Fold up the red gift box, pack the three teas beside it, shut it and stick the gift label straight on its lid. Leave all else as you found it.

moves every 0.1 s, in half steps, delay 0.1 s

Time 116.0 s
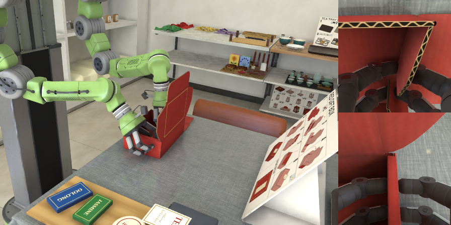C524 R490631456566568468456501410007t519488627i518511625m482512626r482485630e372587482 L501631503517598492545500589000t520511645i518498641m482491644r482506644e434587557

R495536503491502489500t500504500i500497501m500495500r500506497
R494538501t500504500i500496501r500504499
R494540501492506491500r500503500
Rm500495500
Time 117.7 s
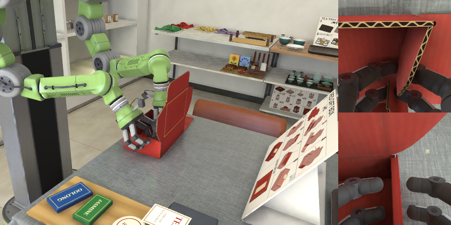C524 R486624458566568467455500411026t519480630i518522629m482522630r482480629e368585482 L501631503517598492545500589000t520511645i518498641m482491644r482506644e434587557

R476438534535554513500t500499500
R492466534549574518500
R503484533556584521500
R508496530558586522500
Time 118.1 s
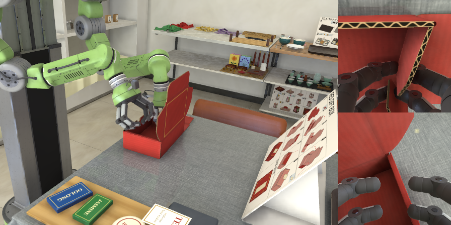C524 R480611464548580464427514433030t519477630i518523630m482523631r482477631e375580482 L501631503517598492545500589000t520511645i518498641m482491645r482506644e434587557

R510504526559588524500
R513512523558586522500
R519528517554584522500
R522550511546578520500
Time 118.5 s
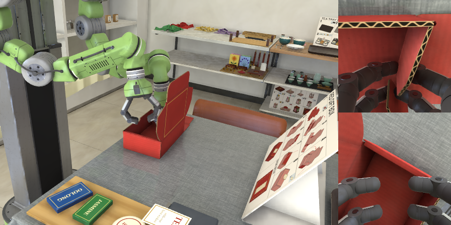C524 R480612469520595477402517488030t519477630i518523630m482523631r482477631e397574482 L501631503517598492545500589000t520511645i518498641m482491645r482506644e434587557

R523570503529556516500
R518584499512532509500
R511580499505512504500
R504570500500504500500
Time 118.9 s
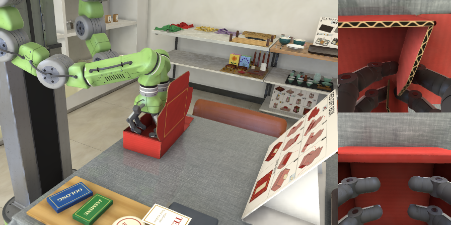C524 R484624471501600499408501538030t519477630i518523630m482523631r482477631e409575479 L501631503517598492545500589000t520511645i518498641m482491645r482506644e434587557

R500554500
R500538500
R499520503
R498514501
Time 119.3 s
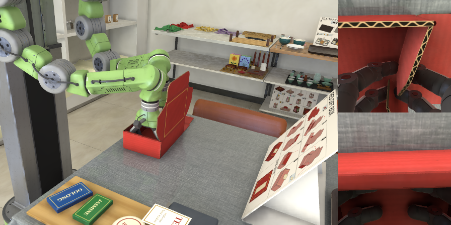C524 R485637471500600500409500542030t519477630i518523630m482522630r482478630e409578479 L501631503517598492545500589000t520511645i518498641m482491645r482506644e434587557

R498514501t500499501m500501501
Ri500500501r500499501
Rt499499501r500498501 Lt501486494i500516492m500514494r500488494
R498518501i500500502m500501502 Lt500495498i500506497m500505498r500496498
R498522501 Lt500501500i500500501m500500501r500501500
R497524502501498502500t500499502r500498502 Li500501500
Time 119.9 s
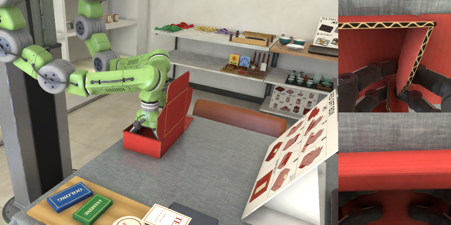C524 R485637471501600500409501542030t518477630i518523629m482523629r482478630e409579479 L500631503517598492545500589000t520512645i518497641m482491645r482507644e434587557

Rr500497502 L498520505i500501500
Ri500500503m500501503 L499494510501498506500i500502499m500501499r500499500
L502462515502496508500t501511503i500499496m500490501r500500496
L507426521503496510500t500521502i500508485m500477501r500514500
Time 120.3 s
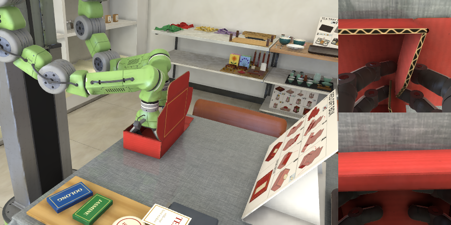C524 R485637471501600500409501542029t518478630i518523629m482523629r482478630e409579478 L500631504515599492545500589001t519513645i518496643m482490646r482508644e434587557

Rt500498503r500496503 L514410533501496513500t499511498i500515477m500493497r500511500
Ri500501504m500502504 L528436562491500517500t499514495i500472493m500486486r500521490
R496524500t500497503 L540474588481506520500t499503487i500468501r500514488
R495524498i500502504r500496503 L544512590480508521500t500502488i500468506m500492489
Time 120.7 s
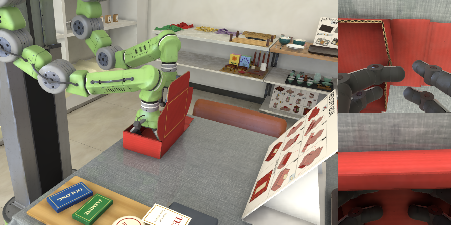C524 R485637471501600500409501542028t518478630i518522630m482523630r482478630e409579479 L503616514506599488543508590022t519531643i518493628m482476639r482522638e438581557

R493526495499500503500 L539538577482506521500m500497495
R491526489501502502500 L527554552491504517500t500498495
R488526484501504502500r500495502 L517558530495504512500t500500498
R486526478t500496502i500503503 L511552515499502507500
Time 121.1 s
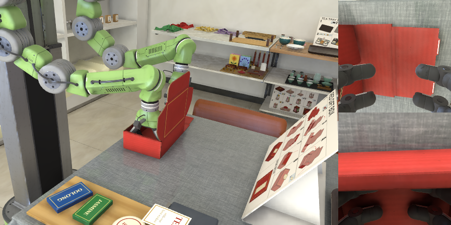C524 R485636471501600500410501543028t518478631i518522630m482522631r482478631e409579478 L510623528492597477545524586043t519530632i518471631m482470631r482530631e443581562

R483526478499504503500m500503503r500495502 L508540509501502506500t500500499
R482526480 L502522503
R483526482499502503500i500505503m500504503 L500508500500500500500
R484526484501502502500m500505503
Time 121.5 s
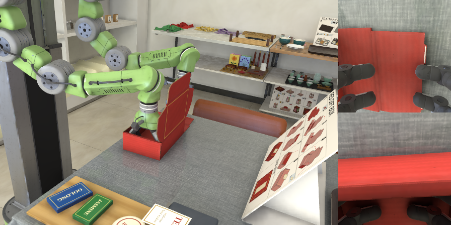C524 R484637468501600500411501545029t518476631i518521630m482522630r482476631e408579478 L511630530487597477545526585043t519530631i518471631m482470631r482530631e445583563

R485526486r500497502
Rt501499502i500505503
R488526495499500503500i500505504m500505503r500498502
R488526495
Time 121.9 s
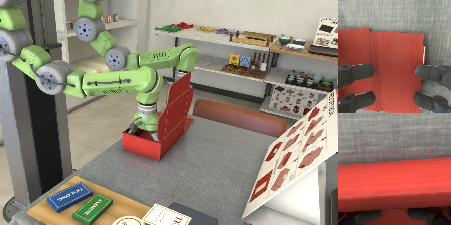C524 R484637466501600500411501546030t519476631i518522630m482523630r482476631e407579477 L511630530488596477545526585043t519530630i518471631m482470631r482530631e445583563

Rt500499502i500505504
Rr500498503
Rr500499502
Ri500506503
Ri500506504 L498498497
hold
L498500497
Rt499499501
hold
R489526497 L497498506500496500500
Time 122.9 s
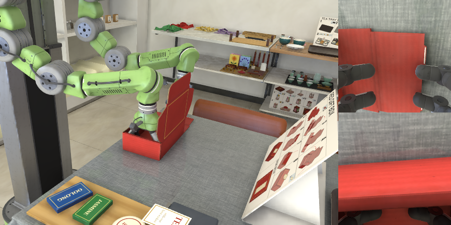C524 R484636466501600500411501546030t519477631i518523630m482523630r482477631e407579477 L511631530488597477545526585043t519530630i518471631m482470631r482530631e445583563

R492526502499494503500t500499501 L495498524500492500500
R493526504 L494508526500490500500
R493526504502494503500 L498524513
Rm500504504 L498530501
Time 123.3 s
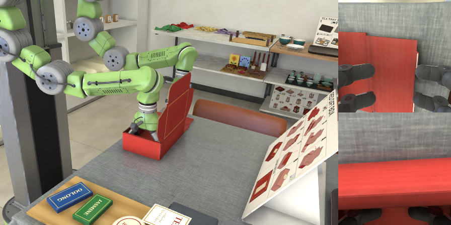C524 R484636466501600499411502545031t518477631i518523630m482523630r482477631e407579477 L510631534489596476541526587043t519530630i518471631m482470631r482530631e443584564

L501522497502498499500
R492526502 L502510495502490499500
L505504493500478500500
L505502493498474501500
